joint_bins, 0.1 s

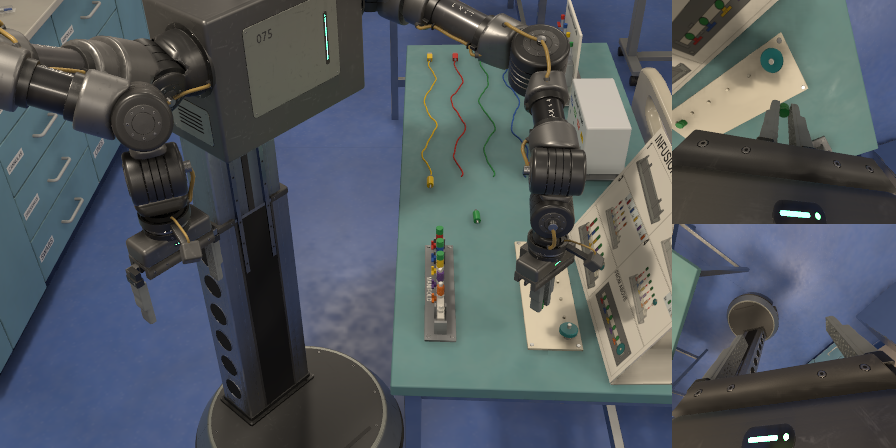R joints -19 123 17 139 -62 16 153, 334 -425 342, 0 0 -100, 0 -100 0, 110. L joints 80 10 -107 63 -69 -1 -39, 594 136 85, 1 0 -100, -6 -100 0, 14. Torso joints 892. Camera 1141 -854 1138, -58 53 -62, 71 70 -6

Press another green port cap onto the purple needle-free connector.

128 128 128 128 128 128 128 255 131 131 124 153 129 124 149 0 128
